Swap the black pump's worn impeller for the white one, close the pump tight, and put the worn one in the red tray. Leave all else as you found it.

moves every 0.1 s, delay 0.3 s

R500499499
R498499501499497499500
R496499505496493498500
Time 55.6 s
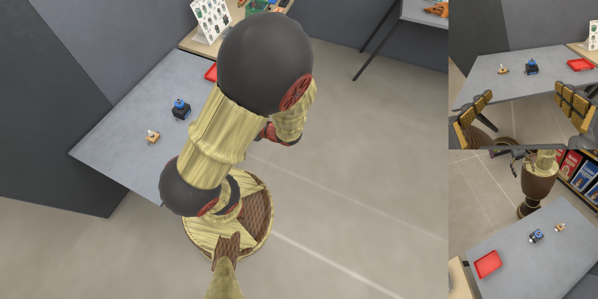C563 R506664363429550550558502581132e514539294

R494500511492486495500
R491501518489479492460
R488503527487475488460
R485505534488474485460
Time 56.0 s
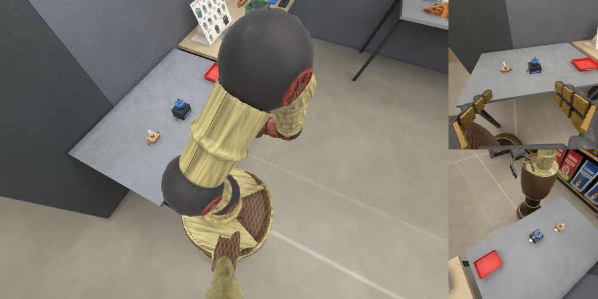C563 R505664364427554542552505585132e514539296

R482506540491476483500
R479508543494478482500
R476509543497480482500
R474510541500483483500
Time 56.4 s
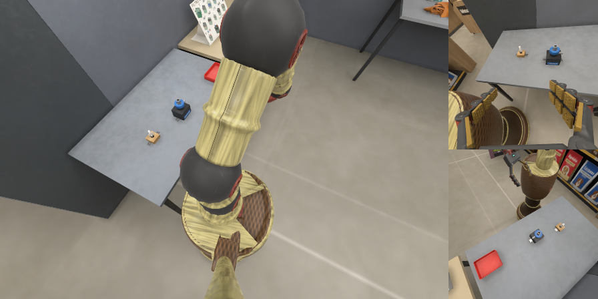C563 R501666374429570507523514596115e514539309

R471511540502486485500
R469512538503487487500
R467512536505489488500
R466512535506490490500
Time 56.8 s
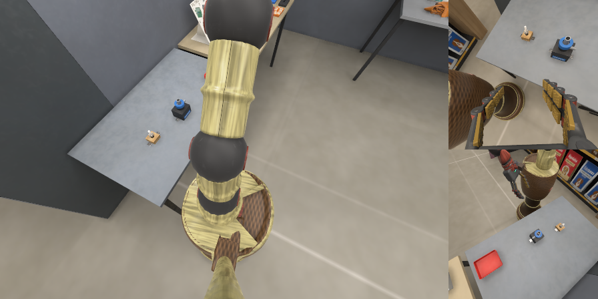C563 R490672395455587481494519598090e508543326

R464512532506490491500
R462513530507491491500
R460512528508492492500
R459512526508492493500
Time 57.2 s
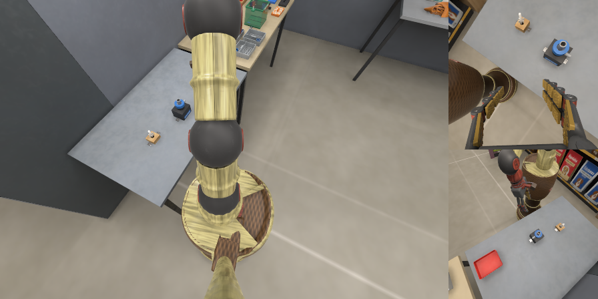C563 R477677410474594479481517597090e497549339

R458512523508492494500
R457512521508492495500
R457511519508493496500
R458511516508494496500
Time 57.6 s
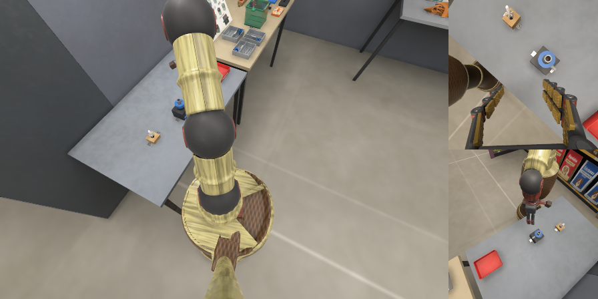C563 R457684424491599486468510594090e485556347

R465509511507495497500
R476505507505496499500
R488501503503498500500
hold
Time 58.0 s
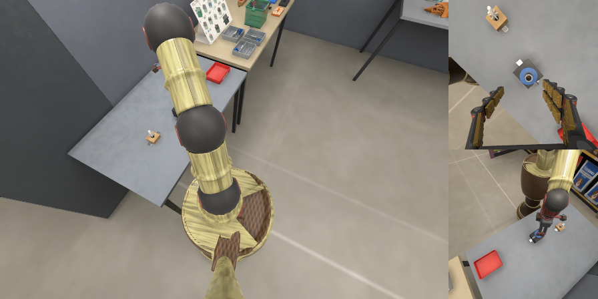C563 R437690432500600496458503591090e472563351

hold
hold
R501499499
hold
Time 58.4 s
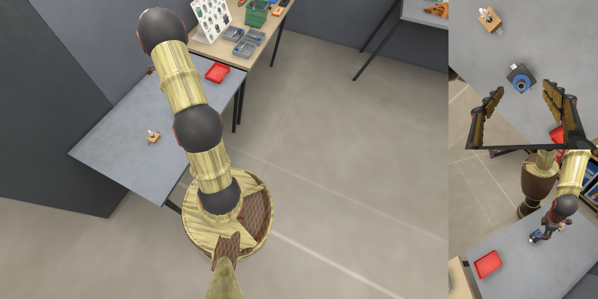C563 R432691434501600500456500590090e468565352

hold
R502497498
R502497497
hold
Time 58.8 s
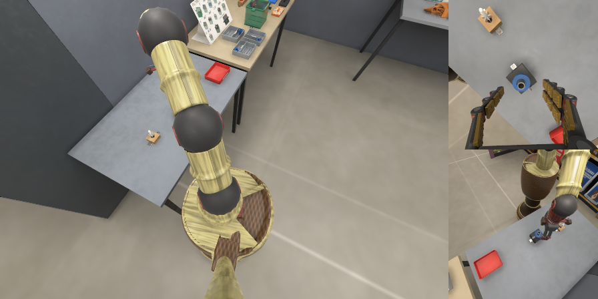C563 R432691434500600500456500590090e468565352

hold
R501499499500500500482
R505503499500501500500
R509507499
R508512499500501500500
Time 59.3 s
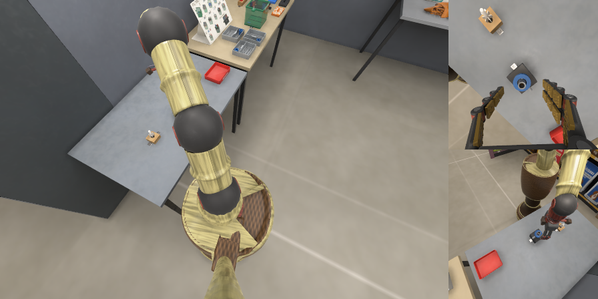C563 R432691434500600500456500590090e468565352

R504514499
R502515499
R501514499
R501515499
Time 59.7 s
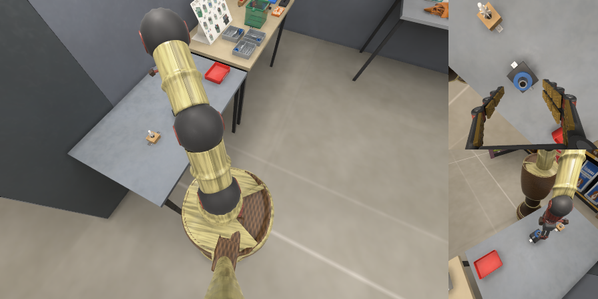C563 R435695434500600500457501590086e469566353

R501515498
R501515498
R500514499
R500513499
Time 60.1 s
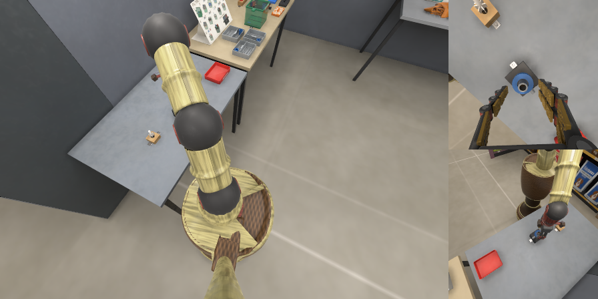C563 R435702434501600500457501590072e468569355

R501511499
R501506499
hold
hold
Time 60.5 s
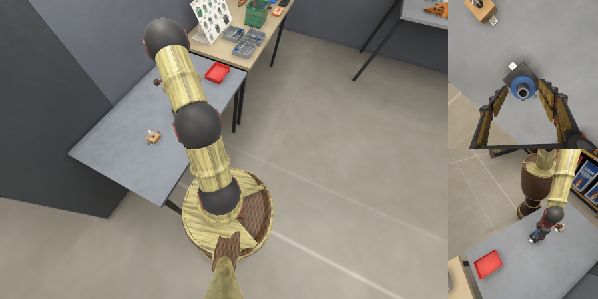C563 R435709434501600499457501590072e467573358

R500497499500500501479
R500498499
R501498499
hold
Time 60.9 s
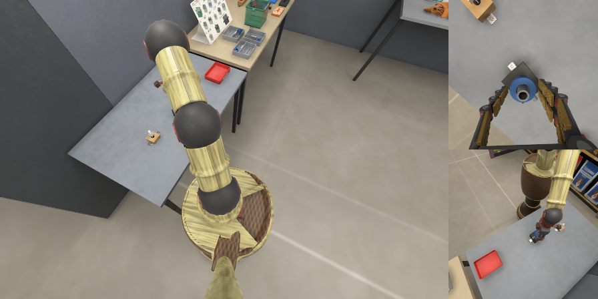C563 R435711434501600500457500590072e467574358

hold
hold
hold
hold
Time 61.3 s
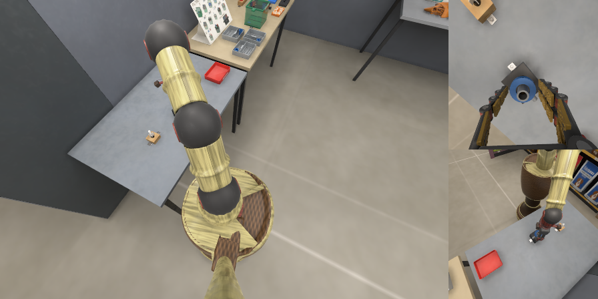C563 R435711434500600500457500590070e467574358

hold
hold
R501498499501500500490
hold
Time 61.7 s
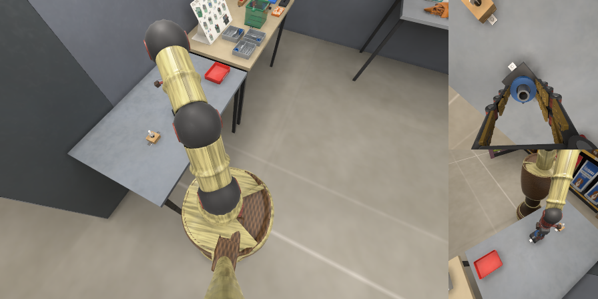C563 R435711434500600499457501590058e467574359

hold
hold
hold
hold
hold
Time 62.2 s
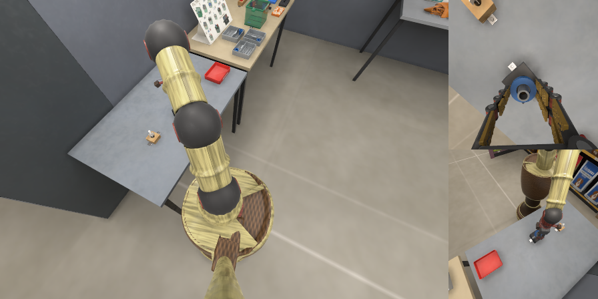C563 R435711434500600499457500590057e467574358

hold
R500498500501481500500
R500498500501461500500
R500498500501450500500
R500498500501447500500
R500498500501445500500
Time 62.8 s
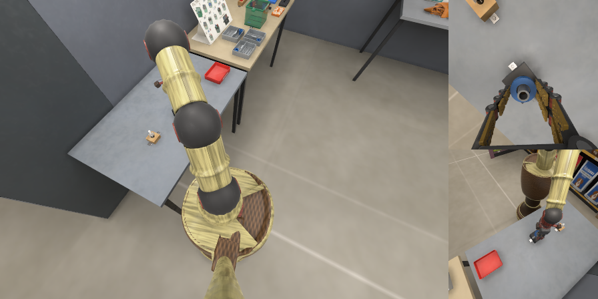C563 R435711434500600499454501589057e467574358

R500498500501444500500
R500498500501445500500
R500498500501445500500
R500498500501444500500
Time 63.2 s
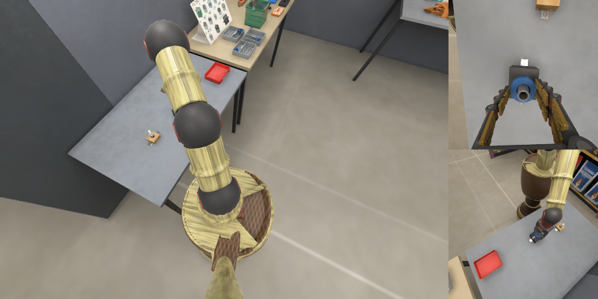C563 R435711434500600499403500523057e467574359

R500498500501444500500
R500498500501445500500
R500498499501445500500
R500498499501445500500
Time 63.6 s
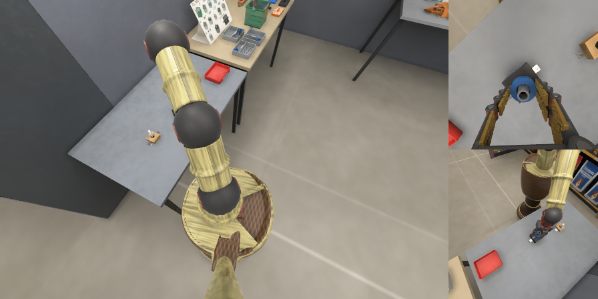C563 R435711434500600499417500444057e467574359

R500498499501444500500
R500498499501445500500
R500498499501445500500
R500498499501445500500
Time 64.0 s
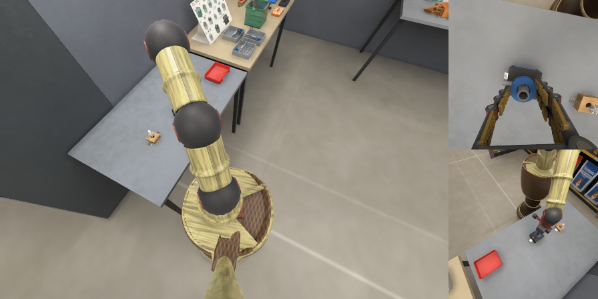C563 R435711434500600499486499401057e467574358

R500498499501445500500
R500498499501445500500
R500498499501446500510
R500498499501449500509
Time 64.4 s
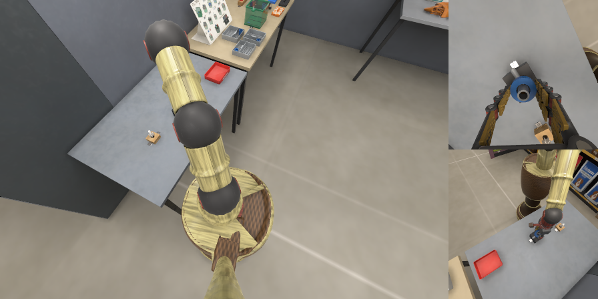C563 R435711434500600499556499417057e467574358

R501498499501455500500
R501498499501474500500
R501498499501496501500
R501498499501519501500
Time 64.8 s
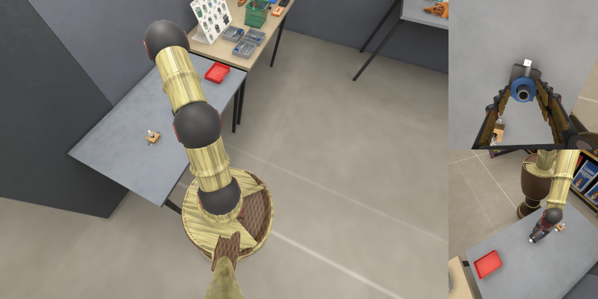C563 R435711434501600499600499494057e466574358

R501498498500537500500
R501498498500548500500
R501498499500553500500
R501498499500555500500
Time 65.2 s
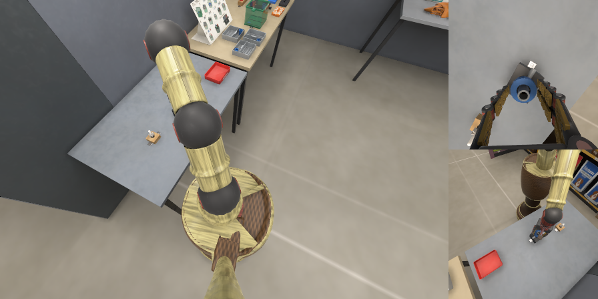C563 R435711434500600500600500505066e467574358

R501498499500555501500
R500498499500555501500
R501498499500555500500
R501498499500555500500
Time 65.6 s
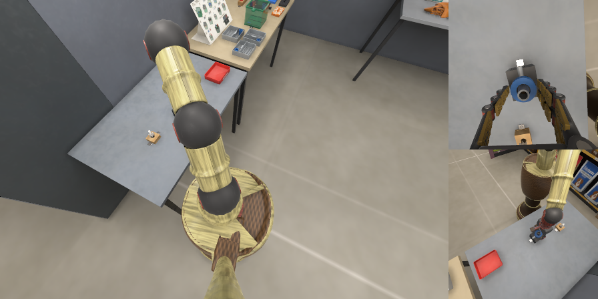C563 R435711434500600500581500442066e467574358

R500498498500555500500
R501498498500555501500
R501498499500555501500
R501498499500555500500
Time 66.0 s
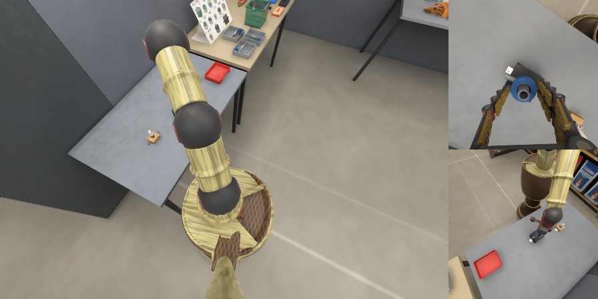C563 R435711434500600500511500401066e467574358

R501499499499554500500
R500499499500554501500
R501498499500555501500
R501497498500555500500
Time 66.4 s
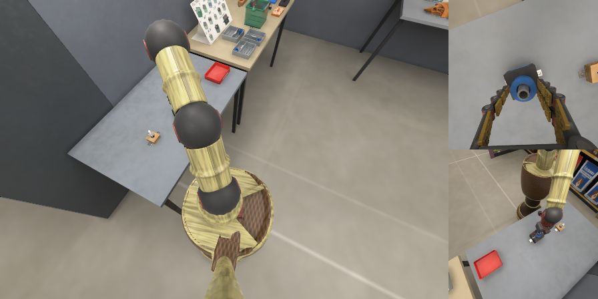C563 R435711434500600500426500433066e467574358

R501497498500555500500
R500498499500555501500
R501498499500554501483
R501498499500550500500
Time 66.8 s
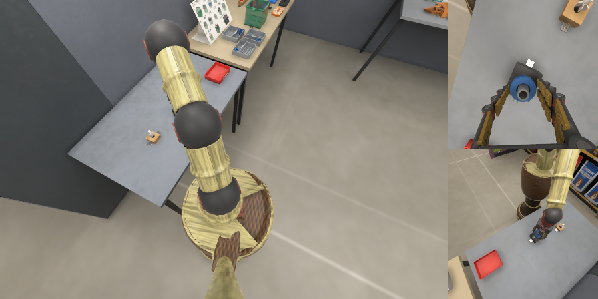C563 R435711434500600500400500509066e467574358

R501498498500543500500
R500498498500526500500
R501498499500509501500
hold
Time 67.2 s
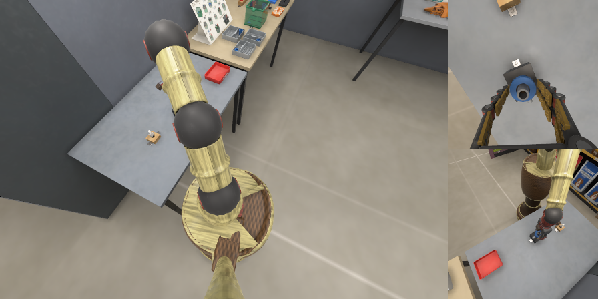C563 R435711434500600500431500572066e467574358

hold
hold
hold
R500498500501481500500
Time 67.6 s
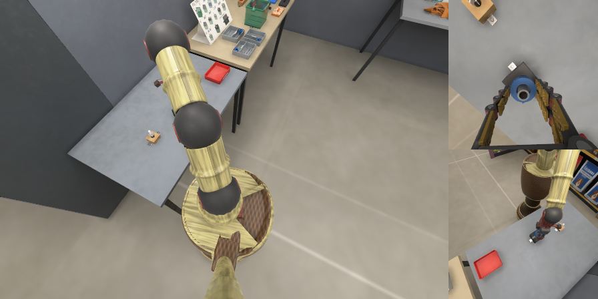C563 R435711434500600500457500591058e467574358

R500498500501460499500
R500498500501450499500
R500498500501446500500
R501498500500445500500
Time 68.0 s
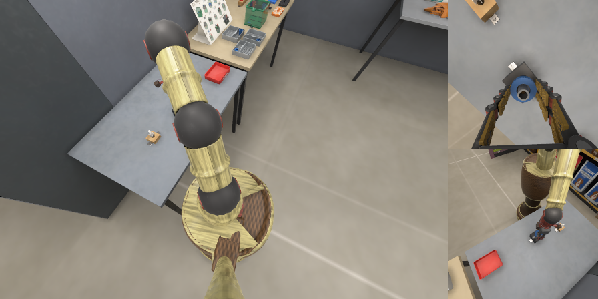C563 R435711434500600500448500585057e467574358

R500498500500444500500
R500498500501444500500
R500498500501444500500
R500498500501444500500
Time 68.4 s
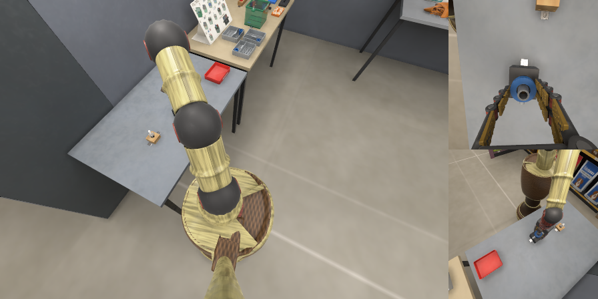C563 R435711434500600500403500524057e467574358

R500498500501444500500
R500498500501444500500
R500498499501444500500
R500498499501444500500
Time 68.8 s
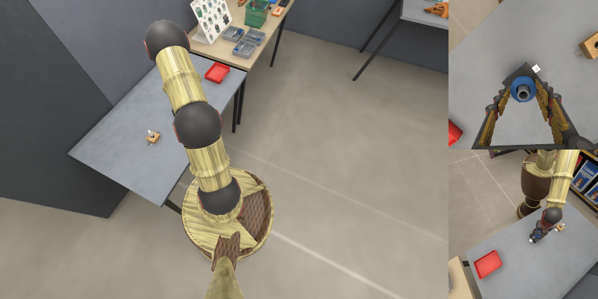C563 R435710434500600499417500444057e467574358

R500498499501444500500
R500498499501444500500
R500498499501445500500
R500498499501445500500
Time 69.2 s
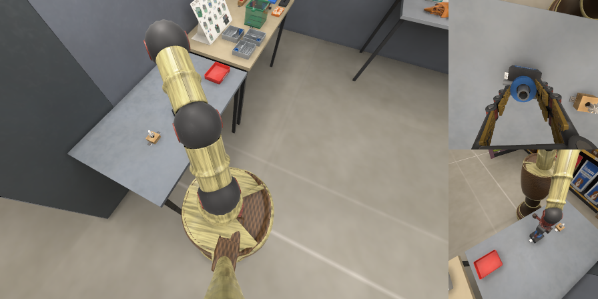C563 R435710434500600499476499403057e467574358

R500498499501445500500
R500498499501445500500
R500498499501446500510
R500498499501449501509
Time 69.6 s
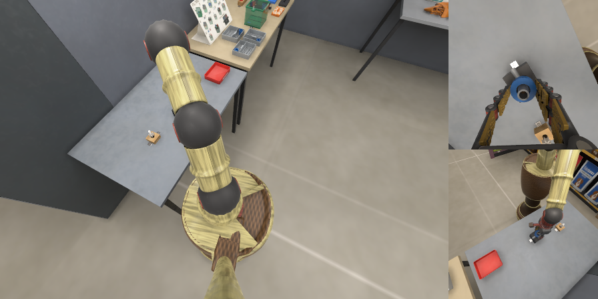C563 R435710434500600499565499424057e467574358

R501498499501456501500
R501498499501474500500
R501498499501496501500
R501498499500519501500
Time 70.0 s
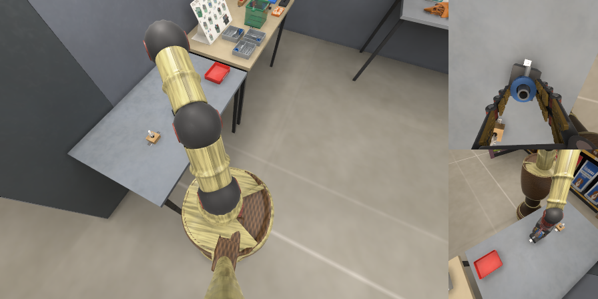C563 R435710434501600499600499494057e467574358

R501498499500537501500
R501498499500548500500
R501498498500553500500
R500498498500555500500
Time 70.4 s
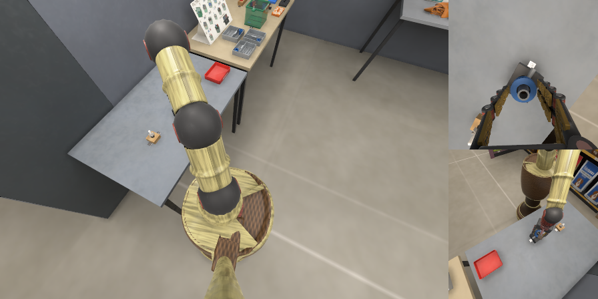C563 R435710434500600500600500505066e467574358

R500498499500555501500
R501498499500555501500
R502498499500555500500
R501498499500555500500
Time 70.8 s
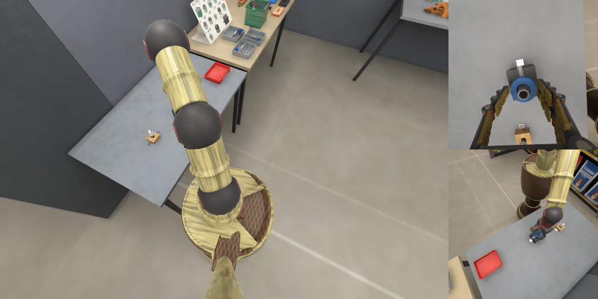C563 R435710434500600500575500433066e467574358

R500498499500555500500
R500498499500555500500
R501498499500554501500
R501498498500554501500
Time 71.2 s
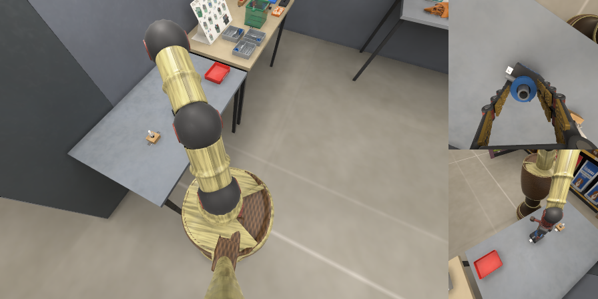C563 R435710434500600500501500400066e467574358

R501498498500555500500
R501498499500555500500
R501498499500555501500
R501498499500555501500
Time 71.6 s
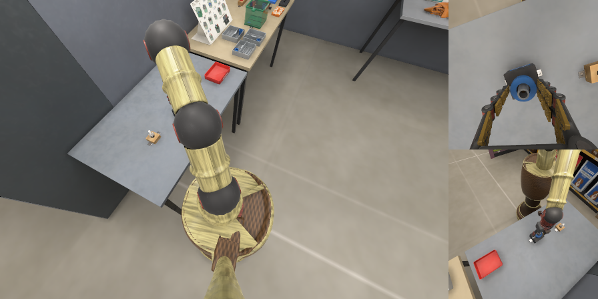C563 R435710434500600500427500432066e467574358

R501498499500555501500
R500498499500555501500
R501498498499554500483
R501498498499550500500
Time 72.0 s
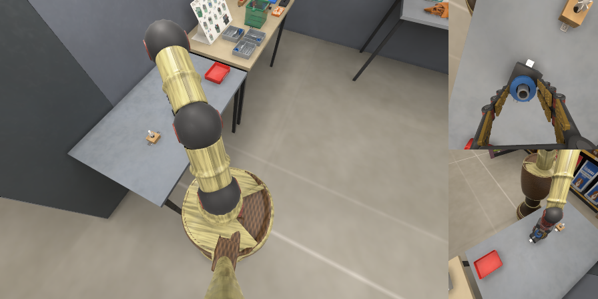C563 R435710434500600500400500509066e467574358

R500498499500543500500
R500498499501526500500
hold
R501498498500501501500
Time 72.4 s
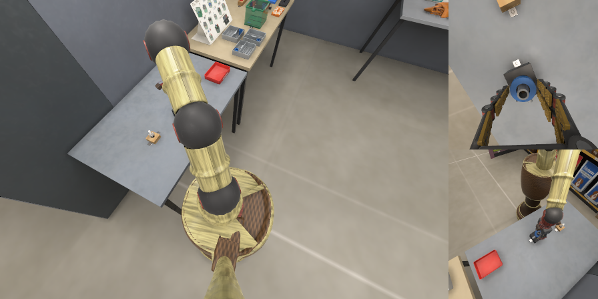C563 R435710434500600499438501578066e467574358

hold
hold
hold
R501498500501481500500
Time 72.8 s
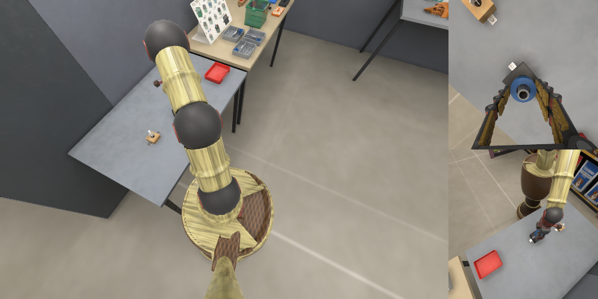C563 R435710434500600500457500590058e467574358

R501498500501460500500
R501498500501450500500
R500498500501447500490
R500498500501445500500
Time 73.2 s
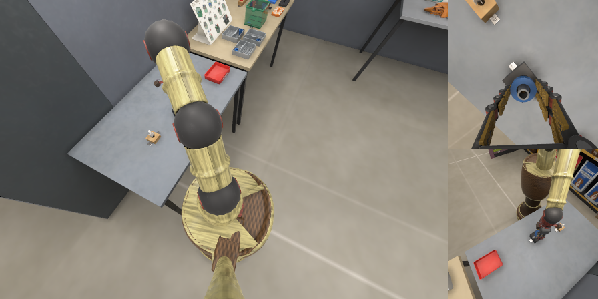C563 R435710434500600500454500589057e467574358

R500498500501444500500
R500498500501444500500
R500498500501444500500
R500498500501444500500
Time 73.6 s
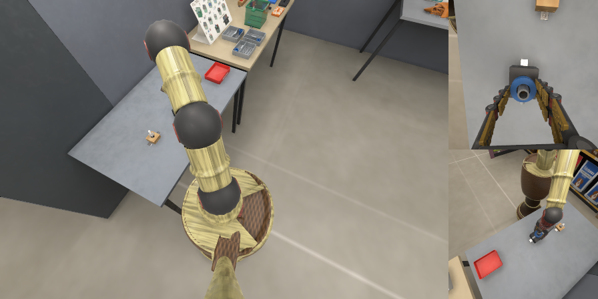C563 R435710434500600499403500524057e467574358

R500498500501445500500
R500498500501445500500
R500498499501444500500
R500498499501444500500
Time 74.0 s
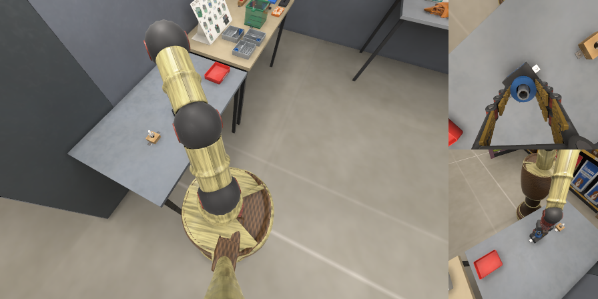C563 R435710434500600499417500444057e467574358

R500498499501444500500
R500498499501444500500
R500498499501445500500
R500497499501445500500
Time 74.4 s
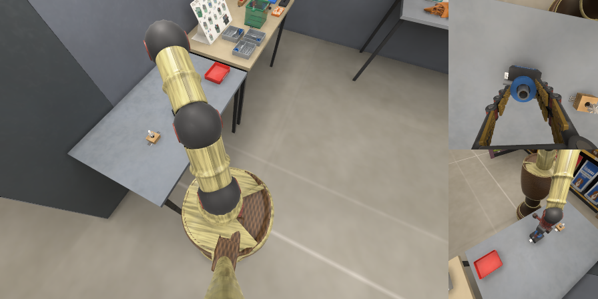C563 R435710434500600499486499401057e467574358

R500497499501444501500
R500496499501445501500
R500495499501446500500
R501495499501449500500
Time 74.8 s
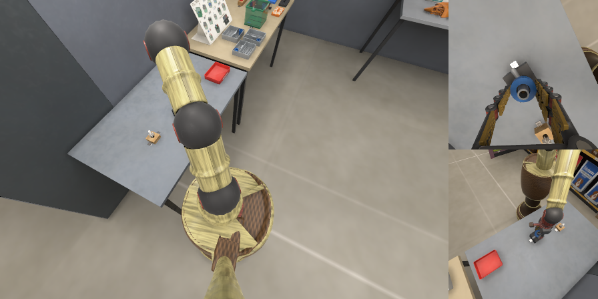C563 R435710434501600499564499423057e467574358

R501496499500455500500
R501498499500473500500
hold
R501498498500499500500
